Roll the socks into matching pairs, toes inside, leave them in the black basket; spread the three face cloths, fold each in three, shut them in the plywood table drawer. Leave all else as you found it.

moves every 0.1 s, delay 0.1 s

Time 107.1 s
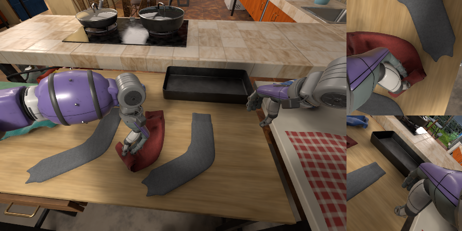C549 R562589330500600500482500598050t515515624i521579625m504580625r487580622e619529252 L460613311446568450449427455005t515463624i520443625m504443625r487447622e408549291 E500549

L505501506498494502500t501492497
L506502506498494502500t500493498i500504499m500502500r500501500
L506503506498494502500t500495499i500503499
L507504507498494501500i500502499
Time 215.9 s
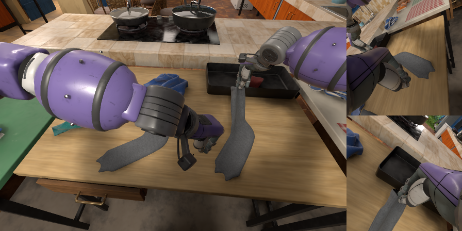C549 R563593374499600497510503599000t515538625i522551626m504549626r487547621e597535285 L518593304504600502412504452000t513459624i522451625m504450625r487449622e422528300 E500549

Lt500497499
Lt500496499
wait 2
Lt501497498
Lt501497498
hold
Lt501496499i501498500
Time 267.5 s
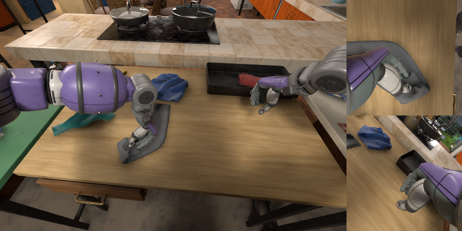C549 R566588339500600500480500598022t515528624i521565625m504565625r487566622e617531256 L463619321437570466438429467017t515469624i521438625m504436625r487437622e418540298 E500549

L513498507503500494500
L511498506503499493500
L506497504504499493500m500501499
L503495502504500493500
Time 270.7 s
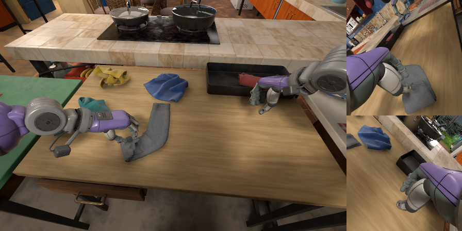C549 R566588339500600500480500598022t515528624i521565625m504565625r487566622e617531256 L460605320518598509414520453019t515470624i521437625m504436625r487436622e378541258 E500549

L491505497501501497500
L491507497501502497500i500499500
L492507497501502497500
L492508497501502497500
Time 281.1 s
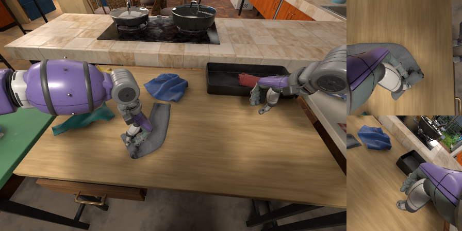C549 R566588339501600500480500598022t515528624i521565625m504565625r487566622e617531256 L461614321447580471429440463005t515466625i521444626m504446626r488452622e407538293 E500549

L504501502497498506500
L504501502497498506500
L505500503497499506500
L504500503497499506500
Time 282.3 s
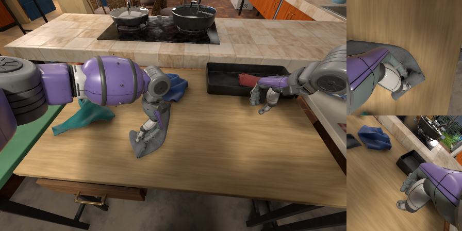C549 R566588339501600500480500598022t515528624i521565625m504565625r487566622e617531256 L469616325435561454450421465005t515466625i521445626m504446626r488452622e431542302 E500549

L509506505499498502500
L509507505499498501500
L508507504499498501500
L505505502
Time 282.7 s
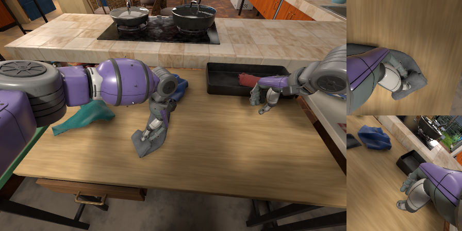C549 R566588339501600500480500598022t515528624i521565625m504565625r487566622e617531256 L473618327436559451453419465005t515466625i521445626m504446626r488452622e436544303 E500549

hold
hold
hold
L500500501500499500500
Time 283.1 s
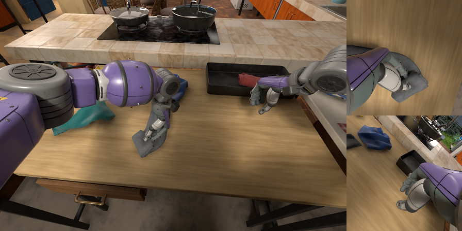C549 R566588339500600500480500598022t515528624i521565625m504565625r487566622e617531256 L474619328436558450454419465005t515466625i521445626m504446626r488452622e438545303 E500549

hold
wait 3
L500499500t500497499i500501500m500501500r500499500
L501498501t500500499i500498500m500497500r499493500
L501498501t500502499i500494499m500493499r500486501
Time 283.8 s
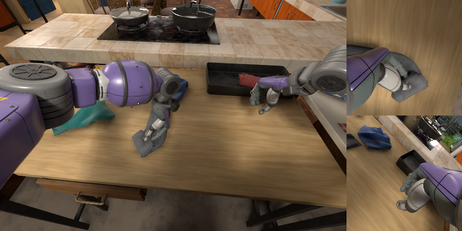C549 R566588339500600500480500598022t515528624i521565625m504565625r487566622e617531256 L474619328436558450454419464006t515466625i521444626m504446626r488452622e438545303 E500549

L501498501t500503499i500494499m501492499r500490500
L501498501i500495500m501494500r500492500
L501498501m500495500
hold
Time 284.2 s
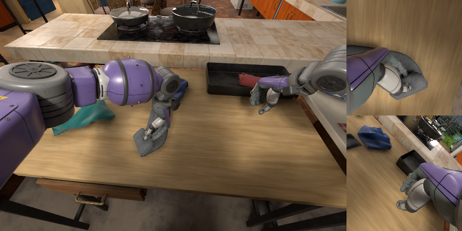C549 R566588339500600500480500598022t515528624i521565625m504565625r487566622e617531256 L475618328436558450454419464015t515469624i521438625m504439625r487440622e439545303 E500549

hold
Lm500498501
L500500500t500499500i500501500r500502500
Lt500493499i500504499m500501500r500505500
L503498502502500498500t501488497i499507498m500503499e498494501
L506495505505500495500t501488497i499507498m500503499
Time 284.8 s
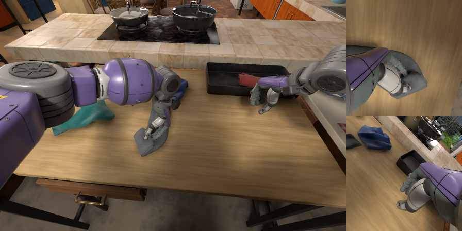C549 R566588339500600500480500598022t515528624i521565625m504565625r487566622e617531256 L475618328436558450454419464015t515467624i521439625m504437625r487439622e439544303 E500549

L506493505506500493500t501495498i500503499r500502500
L505493504506500492500t500499500i500501500
L502493502507500491500t500501500
L500493500508500490500t500502500i500500501m500500501
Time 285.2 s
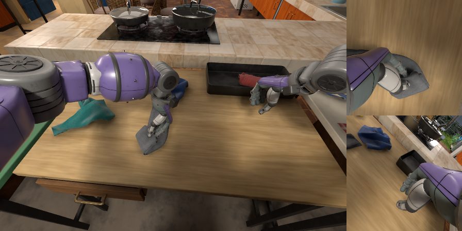C549 R566588339500600500480500598022t515528624i521565625m504565625r487566622e617531256 L478615330442568455446427458006t515461623i521442624m504439624r487443622e434541303 E500549

L499492499509501488500t500502501r500501500
L498492498509501488500
L497491498509500488500t500501501
L497492498509500488500r500502500
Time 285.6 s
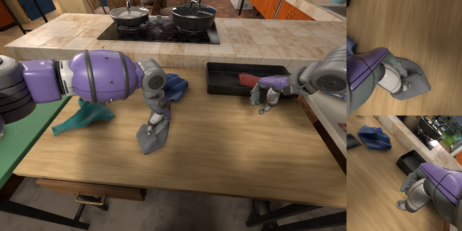C549 R566588339500600500480500598022t515528624i521565625m504565625r487566622e617531256 L478612330454582466435443450009t515464624i521441625m504439625r487444622e422539300 E500549

L497494498509501488500m500501500
L497495497509501487500
L496496497509501487500
L495497497509501487500
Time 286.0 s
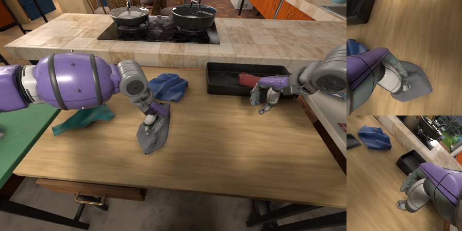C549 R566588339500600500480500598022t515528624i521565625m504565625r487566622e617531256 L477610330471593479426464444009t515465624i521442625m504440625r487445622e409539293 E500549

L494498496509501487500e473503479
L493499494509500487500e474503477
L491500493509500487500
L490499493508501488500
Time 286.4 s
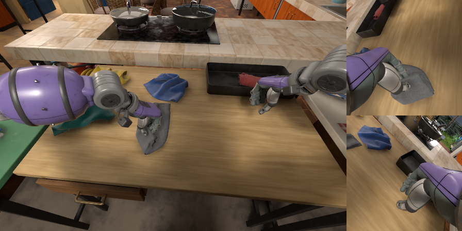C549 R566588339500600500480500598022t515528624i521565625m504565625r487566622e617531256 L475609329490599493420487441009t515465624i521442625m504440625r487446622e397541284 E500549

L490500492508501489500
L491500492508500490500
L491500492507500490500
L491500493506501491500
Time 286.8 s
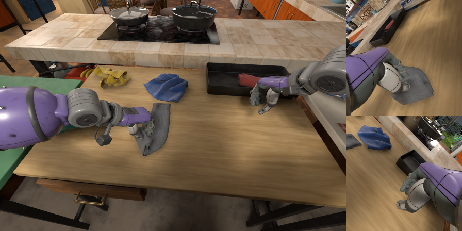C549 R566588339500600500480500598022t515528624i521565625m504565625r487566622e617531256 L472609326507600506419509442009t515465624i521442625m504440625r487446622e387544273 E500549

L491501494505501492500
L493501495504500494500
L496501496503500496500
L499500499
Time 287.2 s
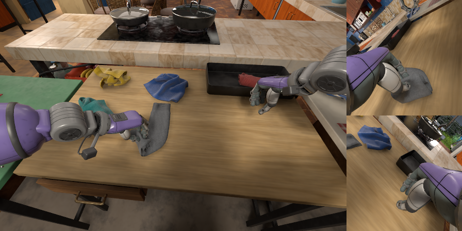C549 R566588339500600500480500598022t515528624i521565625m504565625r487566622e617531256 L469609323519597514421523444009t515465624i521442625m504440625r487446622e382545265 E500549

hold
hold
hold
hold
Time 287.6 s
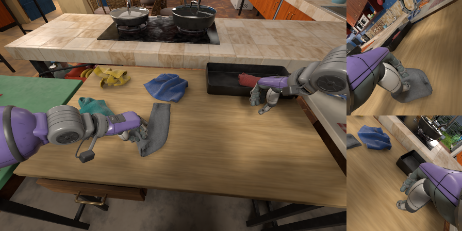C549 R566588339500600500480500598022t515528624i521565625m504565625r487566622e617531256 L468609323520597515421525444009t515465624i521442625m504440625r487446622e381545264 E500549

L501500501498500503500
L502501501495499506500
L503501502494499508500
L503501503493499509500
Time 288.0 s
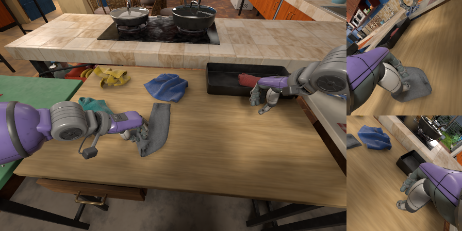C549 R566588339500600500480500598022t515528624i521565625m504565625r487566622e617531256 L469609324513599509420516442009t515465624i521442625m504440625r487446622e383544267 E500549

L503501503493499510500
L504502503492500511500
L505503503491499512500
L505504503491499513500e520493526
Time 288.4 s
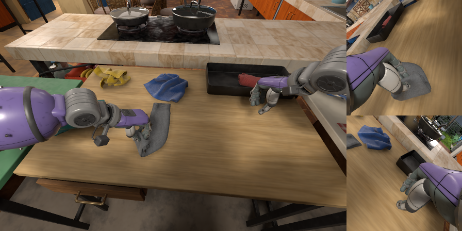C549 R566588339501600500480500598022t515528624i521565625m504565625r487566622e617531256 L470610324499600499419498441009t515465624i521442625m504440625r487446622e387544273 E500549

L505504504491499513500
L505503504490499513500
L505504504490499513500
L505505504490499513500
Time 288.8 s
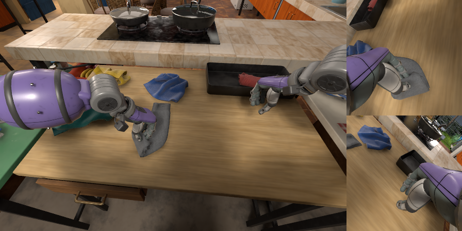C549 R566588339501600500480500598022t515528624i521565625m504565625r487566622e617531256 L471612325479596484423474442009t515465624i521442625m504440625r487446622e397541284 E500549

L505506503491499512500
L504506504491499512500
L504506504491499512500
L504506503492499511500
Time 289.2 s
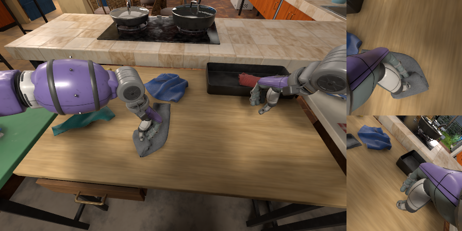C549 R566588339501600500480500598022t515528624i521565625m504565625r487566622e617531256 L472614326462588470431452446009t515465624i521442625m504440625r487446622e409540293 E500549

L504506502492499510500
L503506502493499509500
L503506502494499508500
L503505502495499507500
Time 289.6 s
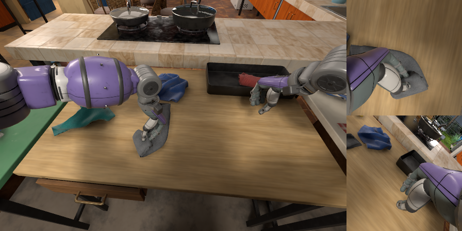C549 R566588339501600500480500598022t515528624i521565625m504565625r487566622e617531256 L473616327451577459441436452009t515465624i521442625m504440625r487446622e420541299 E500549

hold
hold
hold
hold
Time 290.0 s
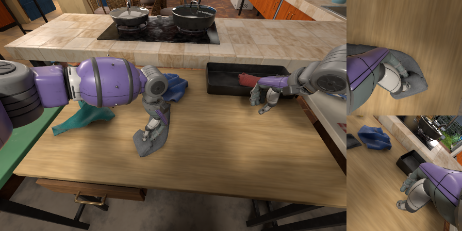C549 R566588339500600500480500598022t515528624i521565625m504565625r487566622e617531256 L474617327447573456444431453009t515465624i521442625m504440625r487446622e425542301 E500549

L500499500501500499500
L501498501502500498500t500503500i500497500m500497500r500496500
L501498501502500497500t500508500i500492500m500493500r500491500
L501498500502500497500t500511500i500489500m500491500r501487500
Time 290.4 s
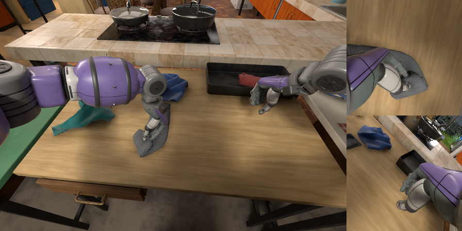C549 R566588339500600500480500598022t515528624i521565625m504565625r487566622e617531256 L474616327449575458443434452012t515466624i521440625m504438625r487443622e424542300 E500549

L501498500502500498500i500491500m500493500
L501498501502500498500r500492500
L500498501502500497500
L500498501502500497500
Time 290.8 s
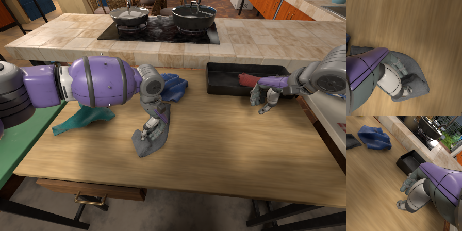C549 R566588339500600500480500598022t515528624i521565625m504565625r487566622e617531256 L475616328452578460440437450031t515476624i521430625m504430625r488431622e422541300 E500549

L501499501502500498500
L501499501502500498500
hold
hold
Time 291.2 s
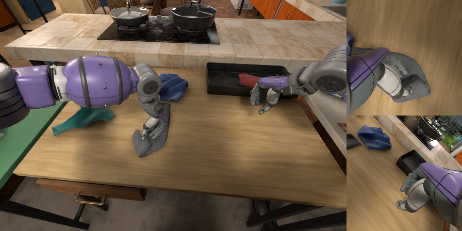C549 R566588339500600500480500598022t515528624i521565625m504565625r487566622e617531256 L475615328454581462438441448032t515476624i521430625m504430625r487429622e420541299 E500549

hold
hold
L505497503501500498500e501496501
L509494507503501496500e501495501
L508493506504501494500
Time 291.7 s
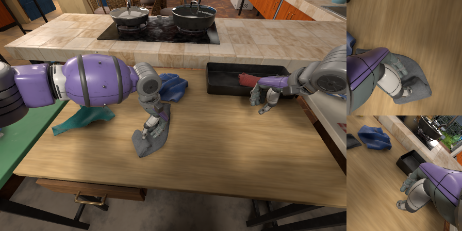C549 R566588339500600500480500598022t515528624i521565625m504565625r487566622e617531256 L476614329456582463437443448032t515476624i521430625m504430625r487429622e420541299 E500549

L505492504505501493500
L501492501506501493500
L498491500506501493500
L498490498506501492500
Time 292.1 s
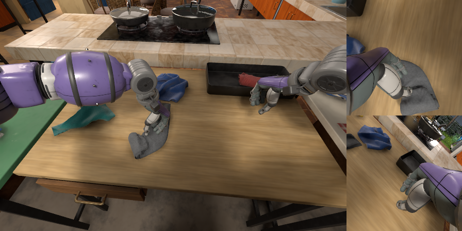C549 R566588339500600500480500598022t515528624i521565625m504565625r487566622e617531256 L478611331464589471431454445032t515476624i521430625m504430625r487429622e416540297 E500549

L498491498506501492500
L497494497506501491500
L496496497507502491500
L496498497507501491500
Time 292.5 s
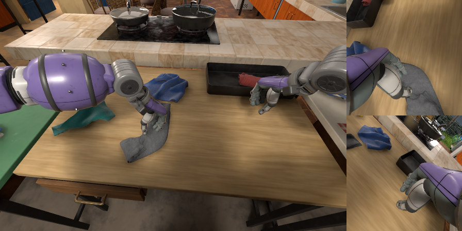C549 R566588339500600500480500598022t515528624i521565625m504565625r487566622e617531256 L478608330475595481424469442032t515476624i521430625m504430625r487429622e407539293 E500549

L496499496507501491500
L494499495507501490500
L493499495507501490500
L493500494507501490500
